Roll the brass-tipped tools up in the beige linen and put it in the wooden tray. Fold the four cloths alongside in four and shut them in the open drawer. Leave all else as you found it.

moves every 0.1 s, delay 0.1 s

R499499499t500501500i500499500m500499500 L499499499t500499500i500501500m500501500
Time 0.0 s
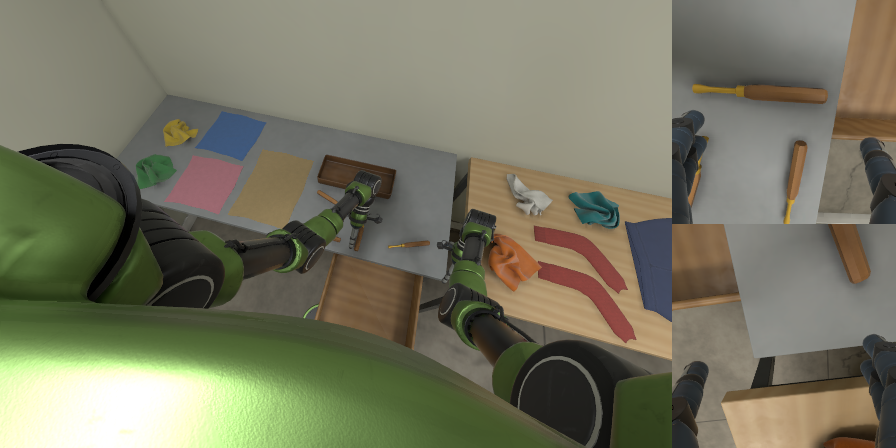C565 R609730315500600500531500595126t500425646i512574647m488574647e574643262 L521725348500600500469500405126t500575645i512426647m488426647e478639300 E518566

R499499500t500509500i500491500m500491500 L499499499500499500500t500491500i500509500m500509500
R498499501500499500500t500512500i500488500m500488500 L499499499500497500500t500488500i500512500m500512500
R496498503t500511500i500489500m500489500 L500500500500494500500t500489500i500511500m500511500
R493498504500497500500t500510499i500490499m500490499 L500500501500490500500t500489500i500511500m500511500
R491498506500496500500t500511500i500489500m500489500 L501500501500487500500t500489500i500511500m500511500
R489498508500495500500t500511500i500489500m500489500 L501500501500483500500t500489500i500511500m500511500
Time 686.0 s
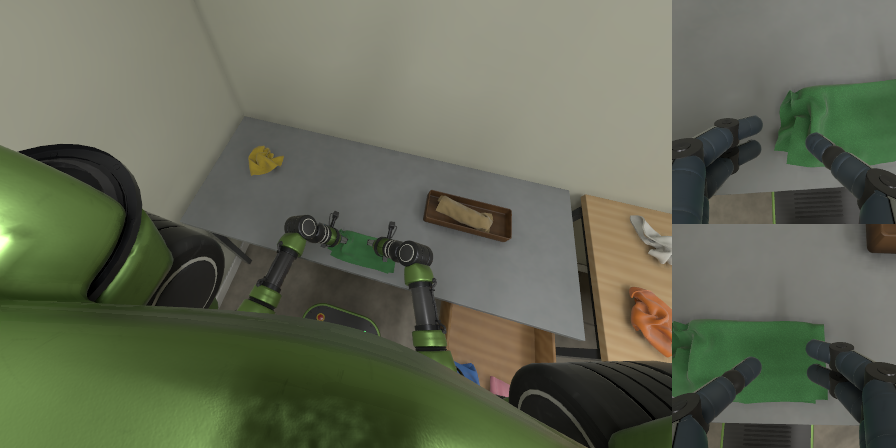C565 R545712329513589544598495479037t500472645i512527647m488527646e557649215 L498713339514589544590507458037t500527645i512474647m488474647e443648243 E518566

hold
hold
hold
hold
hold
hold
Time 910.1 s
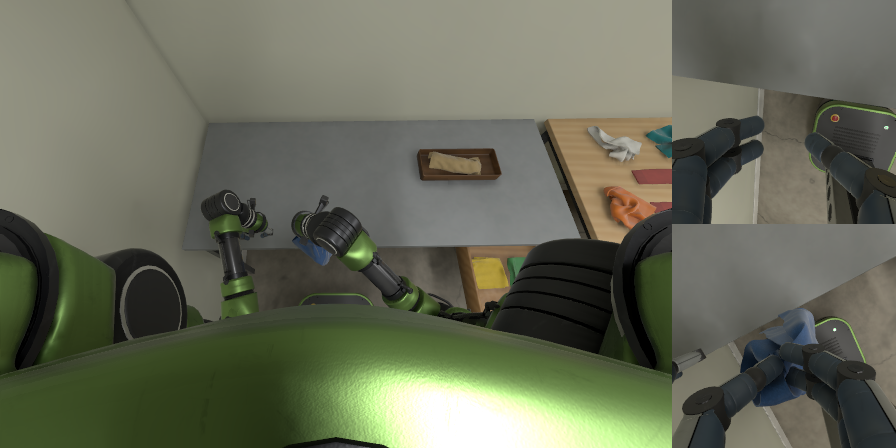C568 R485664309499598521593508464000t500491645i512505646m488506645e562650244 L430701321476597500597524502034t500526646i512475646m488475647e449649238 E500569

hold
hold
hold
hold
hold
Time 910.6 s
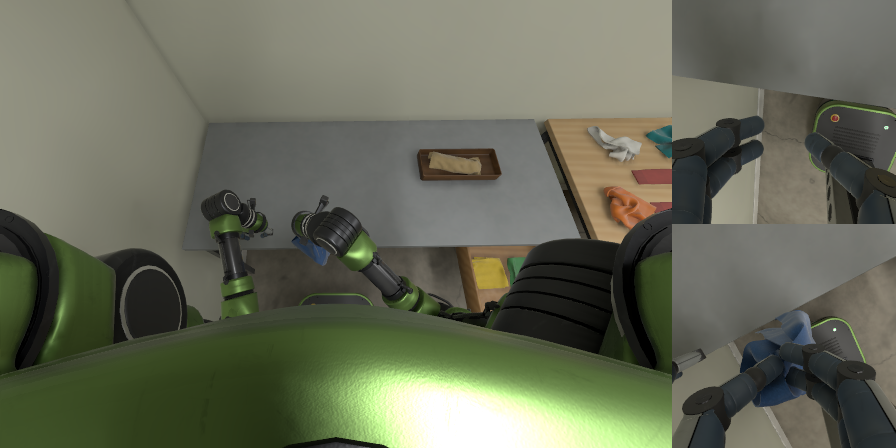C568 R485664309499598521593508464000t500491645i512505646m488506645e562650244 L430701321476597500597524502034t500526646i512475646m488475647e449649237 E500569

hold
hold
R502501498
R504504498
R509508497
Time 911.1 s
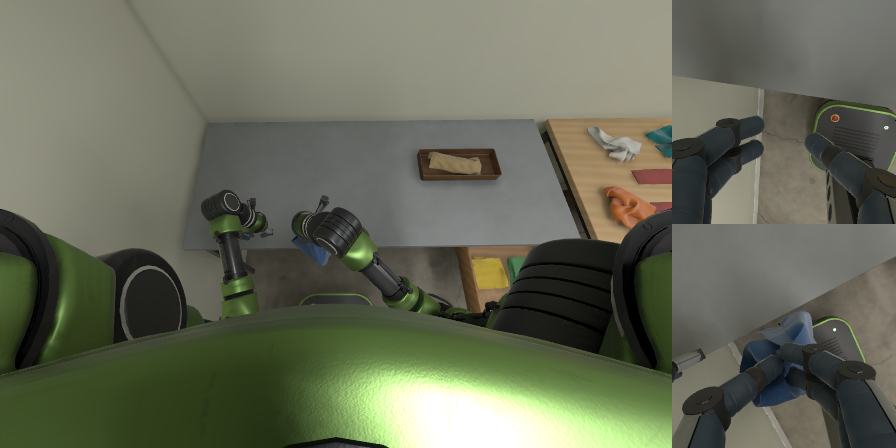C568 R485664309499598521593508464000t500491645i512505646m488506645e563650243 L430701321476597500597524502034t500526646i512475646m488475647e449649237 E500569

R513513495
R517517494
R519521494
R520523494
R519525494
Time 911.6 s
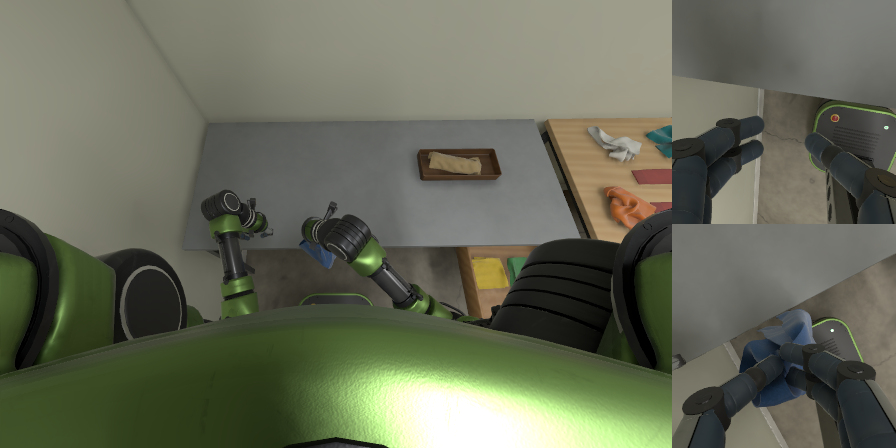C568 R491671308500598520593508464000t500491645i512505646m488506645e568649239 L430701321476597500597524502034t500526646i512475646m488475647e449649238 E500569

R518526495
R517527496
R516527497
R514528498
R514529499
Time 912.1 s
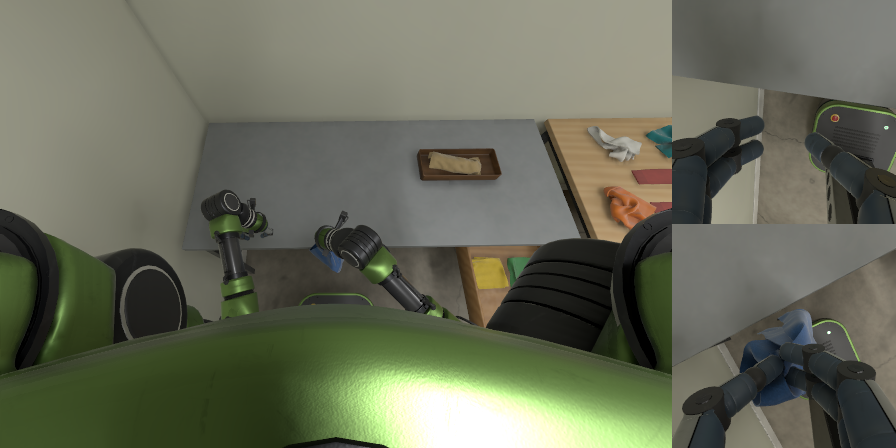C568 R498682306499598520593508464000t500491645i512505646m488506645e575646231 L430701321476597500597524502034t500526646i512475646m488475647e448649238 E500569

R512529499499501500500
R512529499
R511529500
R511530500499501500500
R510530499
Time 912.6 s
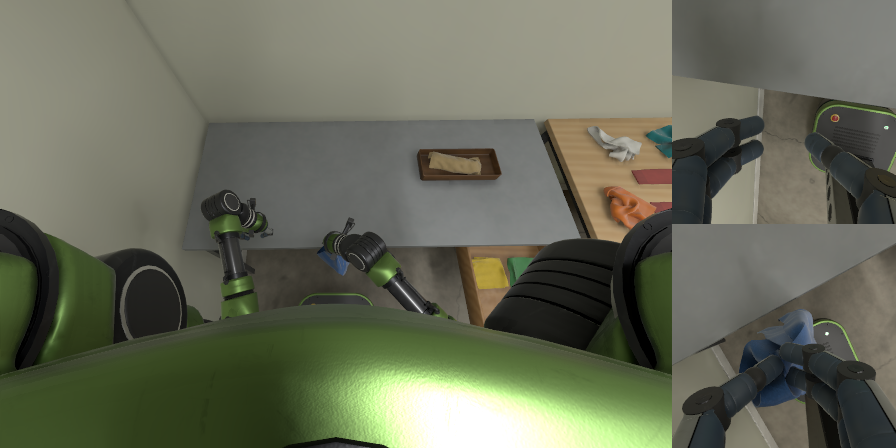C568 R503694306500598519592508463000t500491645i512505646m488506645e577644226 L430701321476597500597524502034t500526646i512475646m488475647e448649238 E500569

R509530499
R509530499500501500500
R509530499499501500500
R509530500499501500500
R508530501499502500500
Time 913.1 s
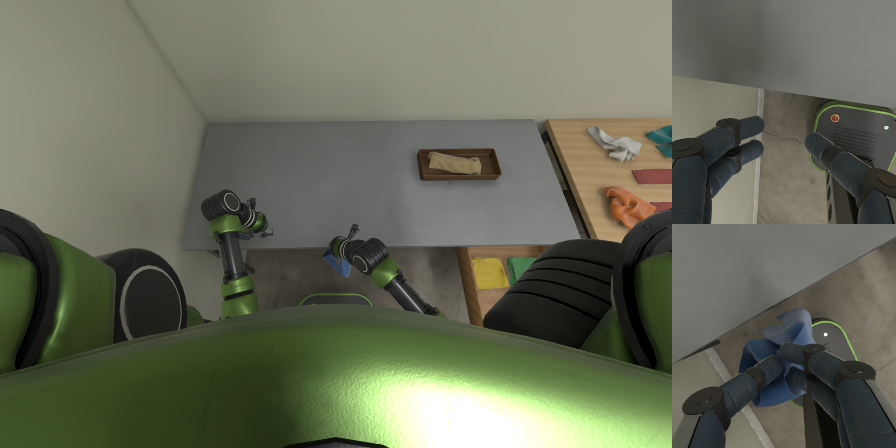C568 R506707306500598518592507461000t500491645i512505646m488506645e577644223 L430701321476597500597524502034t500526646i512475646m488475647e448649238 E500569

R507530504499502500500
R507529507
R507528510499501501500
R506527513499502501500
R506525516498502501500
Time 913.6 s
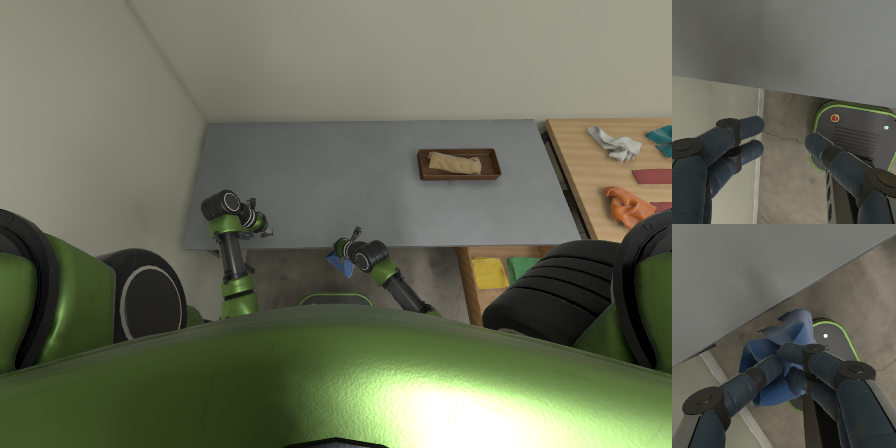C568 R510721310500599516591507459000t500491645i512505646m488506645e572645224 L430701321476597500597524502034t500526646i512475646m488475647e448649238 E500569

R505523520
R505520522499502500500
R504517525
R503514527
R502511529500501500500
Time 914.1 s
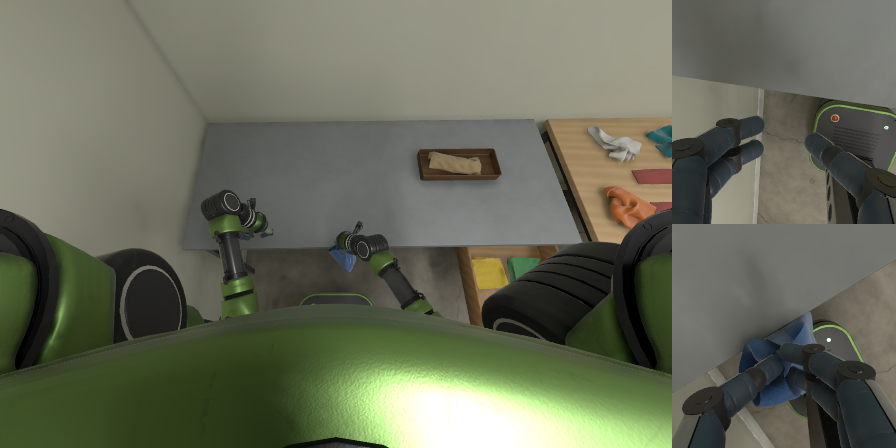C568 R512730319500599514590506457000t500491645i512505646m488506645e565648231 L430701321476597500597524502034t500526646i512475646m488475647e449649238 E500569

R502509529
R502507530500502500500
R501506530
R501505530
R500504530500501500500
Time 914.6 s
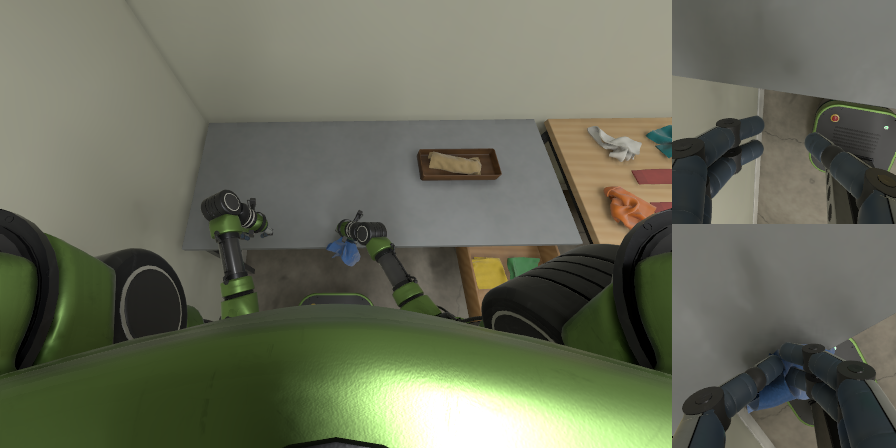C568 R512733331500599514589506455000t500491645i512505646m488506645e560649239 L430701321476597500597524502034t500526646i512475646m488475647e449649237 E500569

R500504531501501500500
R500503531
R500503531502501500500
R500503530
R500502530502501500500
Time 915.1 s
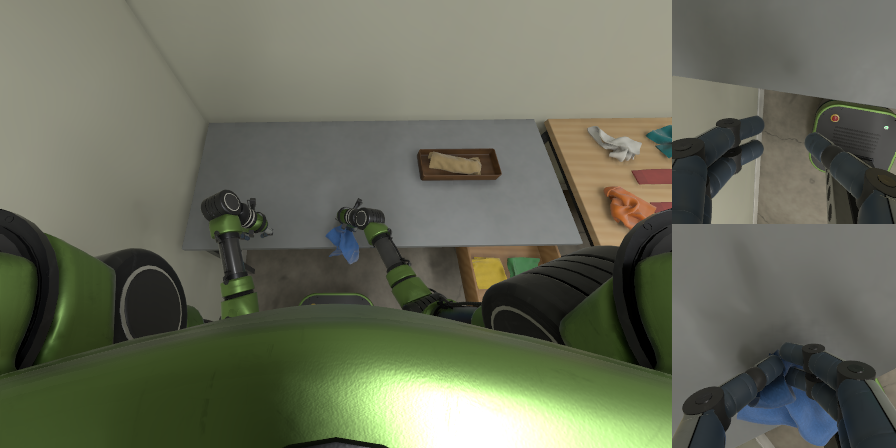C568 R512735344500599515589507454000t500491645i512505646m488506645e555650250 L430701321476597500597524502034t500526646i512475646m488475647e449649237 E500569

R500502531502501500500
R500502531502501500500
R500502531502501501500
R500502531
R500501530502501500500
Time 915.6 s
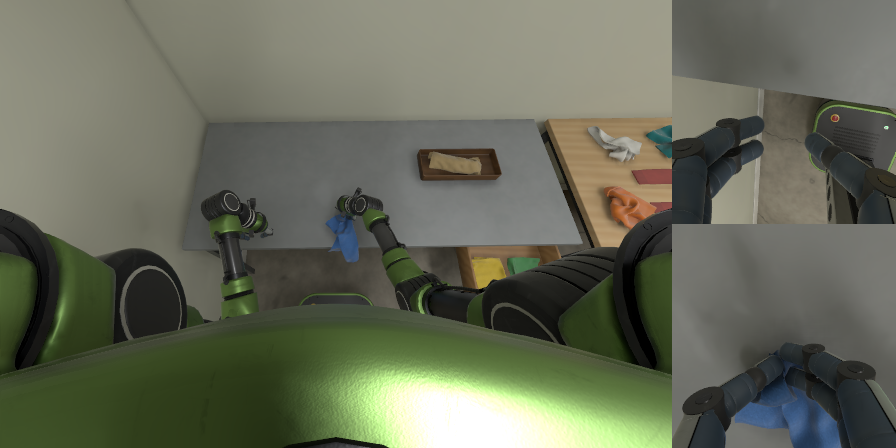C568 R512736359500598517588509453000t500491645i512505646m488506645e551649264 L430701320476597500597524502034t500526646i512475646m488475647e449649237 E500569

R500501530
R500501530502501500500
R500500531
R499500530502501500500
R500500529
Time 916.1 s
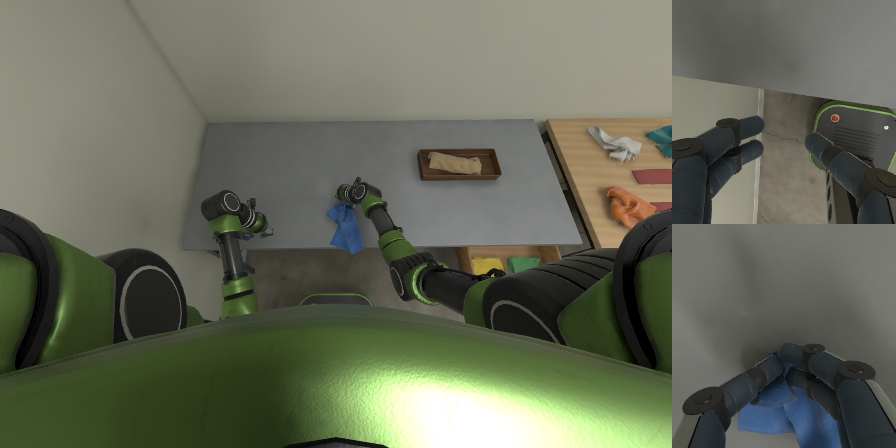C568 R512737372500598519587510452000t500491645i512505646m488506645e548645278 L430701320476597500597524502034t500526646i512475646m488475647e449649237 E500569

R500500525
R500499519501500500500
R500499512
R500499506
hold
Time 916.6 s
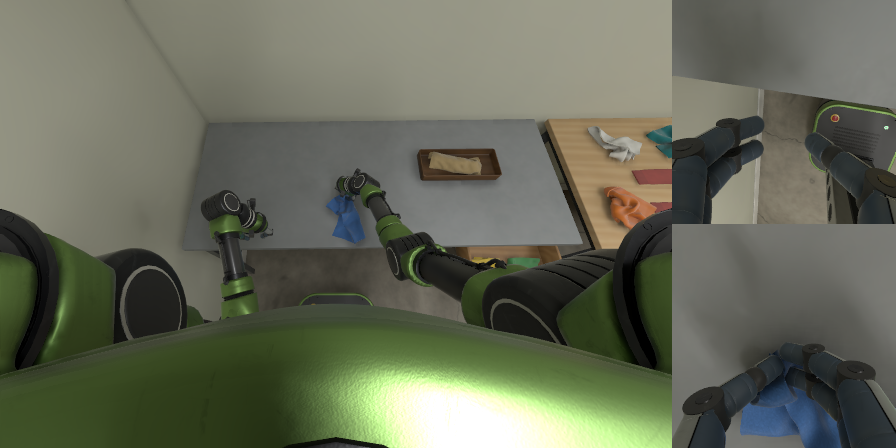C568 R512737379500598520587510452000t500491645i512505646m488506645e546642286 L430701320476597500597524502034t500526646i512475646m488475647e449649237 E500569

hold
hold
B501500500
B507500500
R501499500 B519500500
B531500500
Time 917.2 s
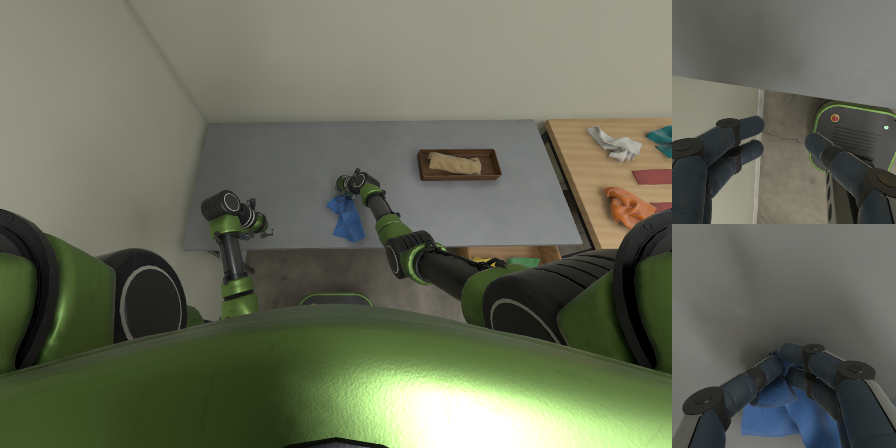C568 R512737380500598521587510452000t500491645i512505646m488506645e546641288 L430701321476597500597524502034t500526646i512475646m488475647e449649238 E500569

B541500500
B546500500
B547500500
B542500500
B533500500
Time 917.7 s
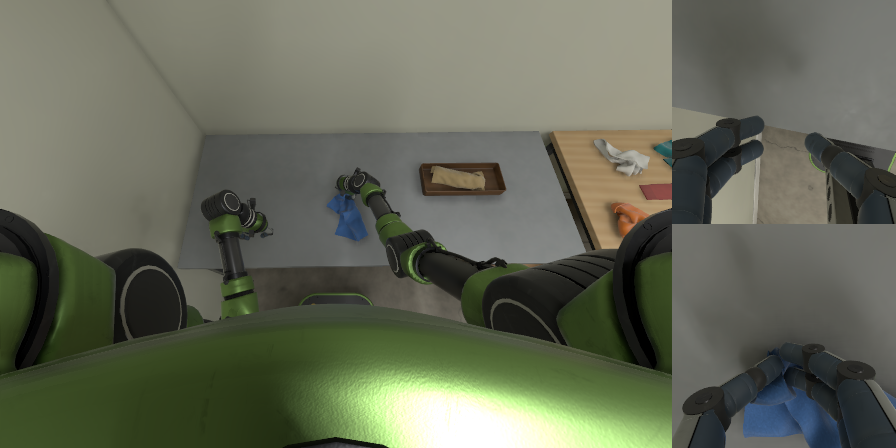C569 R512737380500598520587510452000t500491645i512505646m488506645e546641286 L430702320476597500597524502034t500526646i512475646m488475647e449649236 E500569

B522500500
hold
hold
hold
hold
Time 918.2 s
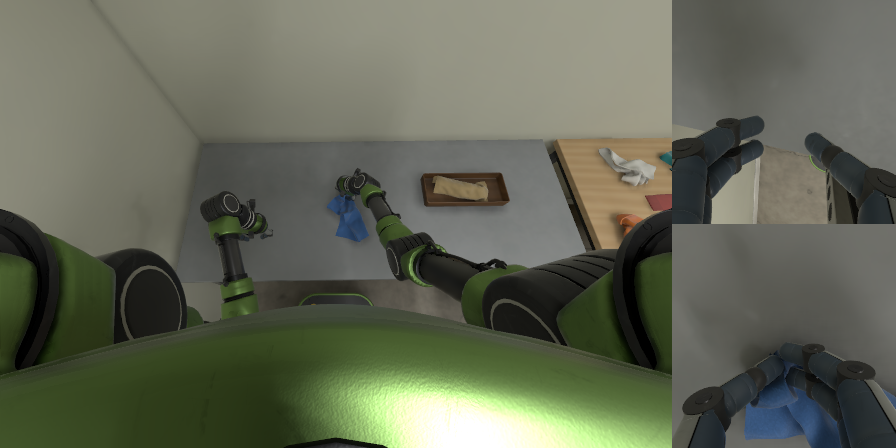C569 R512737379500598521587510452000t500491645i512505646m488506645e546642284 L430701319476597500597524502034t500526646i512475646m488475647e449649235 E500569

hold
hold
R500500501
hold
hold
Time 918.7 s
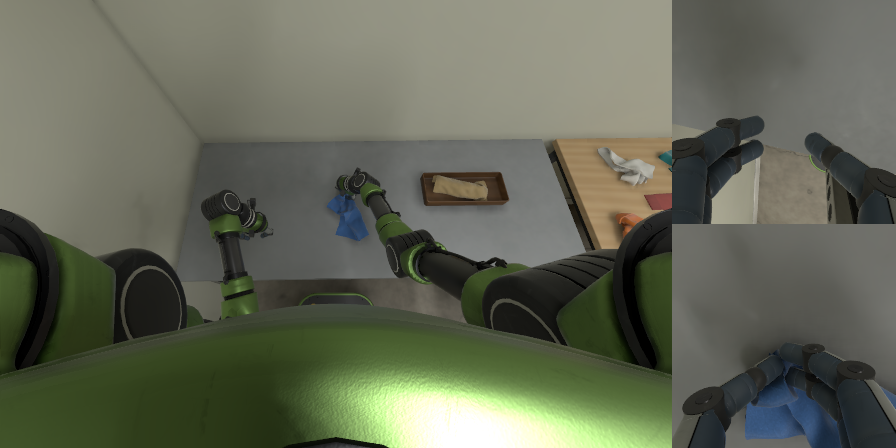C568 R512737380500598520587510452000t500491645i512505646m488506645e546641286 L430702320476597500597524502034t500526646i512475646m488475647e449649236 E500569

hold
hold
hold
hold
Rt500504498i500498499m500498499
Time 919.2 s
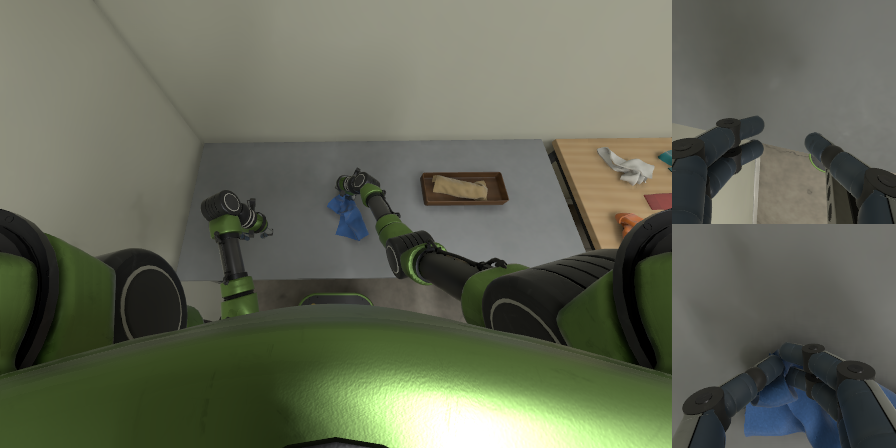C568 R512737380500598521587510452000t500491645i512505646m488506645e546641287 L430701320476597500597524502034t500526646i512475646m488475647e449649237 E500569

R500498499t500495500i500507501m500507501
R500497499t500486501i500517501m500516502
R500496499t500483501i500519501m500518501
R501496500
R501496501m500507500
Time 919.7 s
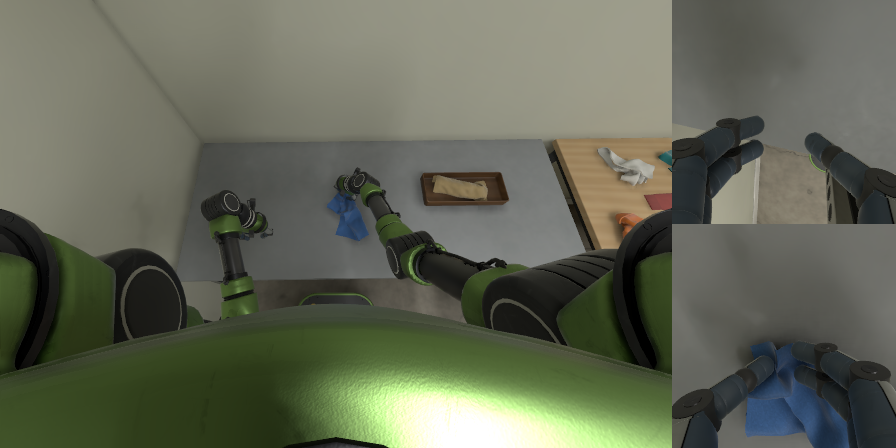C568 R512736380500598521587510452021t500480645i512518646m488518647e546641287 L430701320476597500597524502034t500526646i512475646m488475647e449649237 E500569

Ri500503500
R500497501
hold
hold
hold
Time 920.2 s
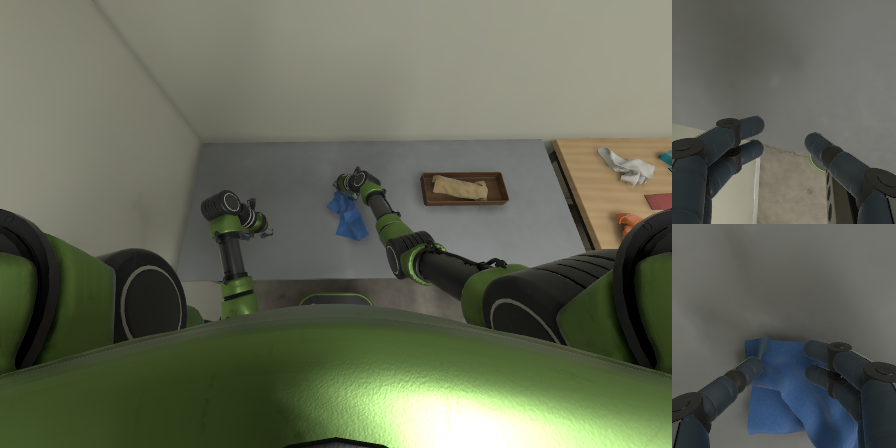C568 R512735380500598521587510452034t500473645i512525647m488525646e546641286 L430701320476597500597524502034t500526646i512475646m488475647e449649237 E500569

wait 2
R501497499
R502493500
R503486500499499500500
R505480501498498500500
R507473501498497500500
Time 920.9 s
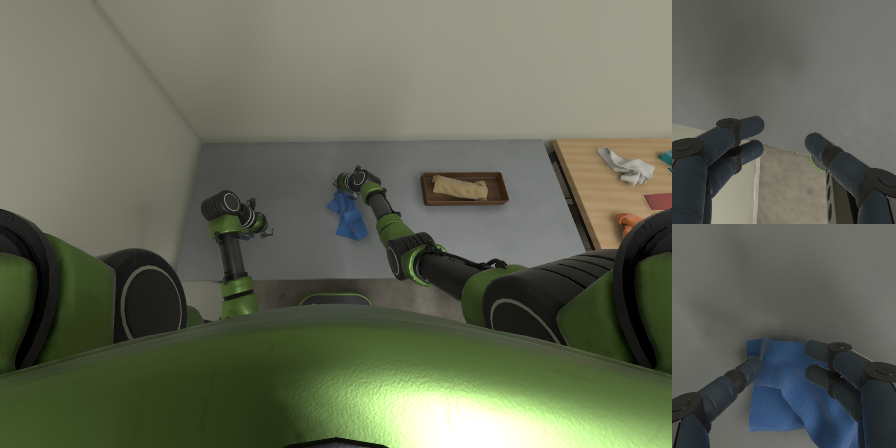C568 R512733381500598520587510452034t500473645i512525647m488525646e546642286 L430701320476597500597524502034t500526646i512475646m488475647e449649237 E500569

R509469502497497500500
R511467502497497499500
R513467502496496499500
R515468501496495499500
R517469500496494499500
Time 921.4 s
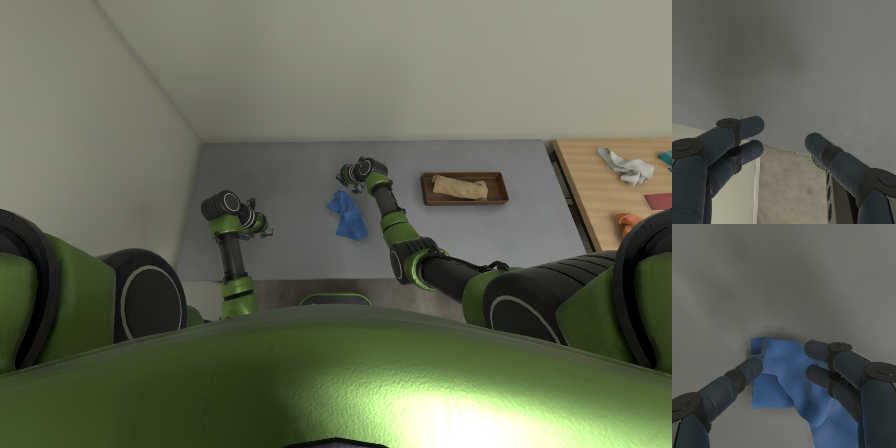C568 R516721382500599517589508456035t500473645i512525647m488525646e549643283 L430701320476597500597524502034t500526646i512475646m488475647e449649237 E500569

R517472500496494499500
R516476500496495499500
R513482500497496499500
R509488500
R505493500
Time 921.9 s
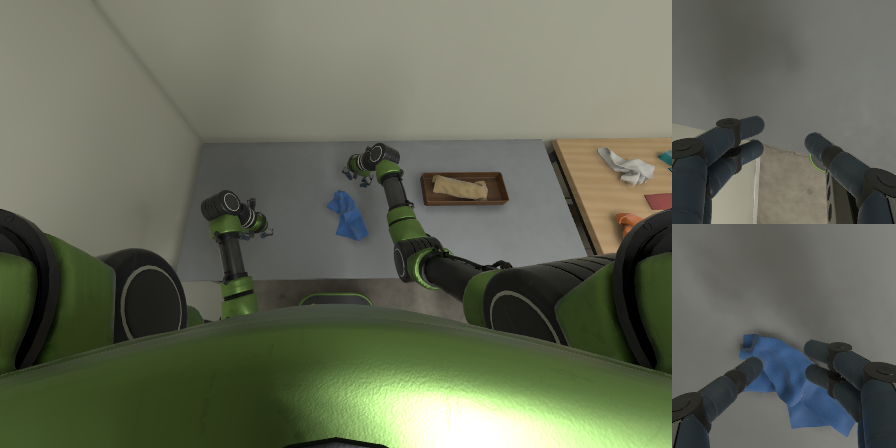C568 R522711382500599511593505463035t500473645i512525647m488525646e551643284 L430701320476597500597524502034t500526646i512475646m488475647e449649237 E500569

hold
hold
hold
R500499499 L504500499500501500500m500499500
L508501500500502499500
